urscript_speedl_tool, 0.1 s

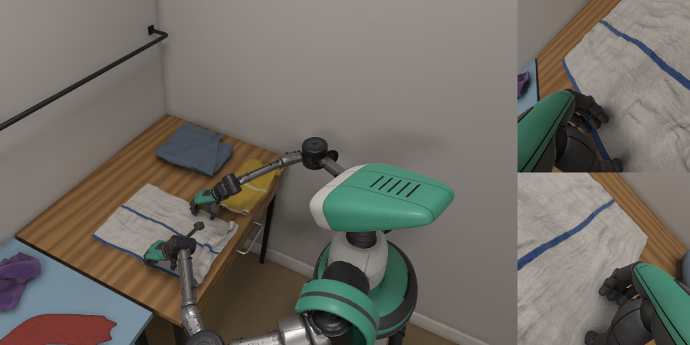R -113 1097 933, 2 100 2, -95 1 32, 50, tips 15 14 124, 21 79 125, 4 80 126, -13 80 122, -28 82 109. L -220 1096 713, 2 100 -1, 85 -2 -52, 50, tips 15 -14 125, 21 -79 125, 4 -79 126, -12 -80 122, -27 -82 109. Base. Camera 1952, 6 67 74, 100 -9 0

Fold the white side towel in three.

speedl(in_tool([0.001, 0.003, 0.015, 0.00, 0.00, 0.00]), a=5) # right
rq_move(121) # right
set_thumb([0.000, 0.000, 0.000]) # right
set_index([0.000, 0.000, 0.000]) # right
set_middle([0.000, 0.000, 0.000]) # right
set_ring([0.000, 0.000, 0.000]) # right
set_little([0.000, 0.000, 0.000]) # right
speedl(in_tool([0.001, 0.002, 0.014, 0.00, 0.00, 0.00]), a=5) # left
rq_move(123) # left
set_thumb([0.000, 0.000, 0.000]) # left
set_index([0.000, 0.000, 0.000]) # left
set_middle([0.000, 0.000, 0.000]) # left
set_ring([0.000, 0.000, 0.000]) # left
set_little([0.000, 0.000, 0.000]) # left
set_base([0.000, 0.000, 0.00])
